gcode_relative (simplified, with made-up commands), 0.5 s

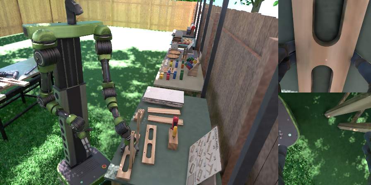R 313 -136 830, 33 10 -94, 92 -27 29, 126, tips 0 -75 146, 12 74 147, -12 74 147. L 567 80 797, -1 0 -100, 83 56 -1, 83, tips 0 50 145, 12 -50 146, -12 -50 147. Base. Camera 1295 -676 1867, -59 66 -46, 73 69 6

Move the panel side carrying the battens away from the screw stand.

T2 G91 G1 X0.2 Y0.1 Z-0.8 A0.0 B0.0 C0.0 S89.7
T2 M100 (thumb) 0.0 32.1 3.1
T2 M100 (index) 0.0 -28.7 2.2
T2 M100 (middle) 0.0 -29.1 2.2
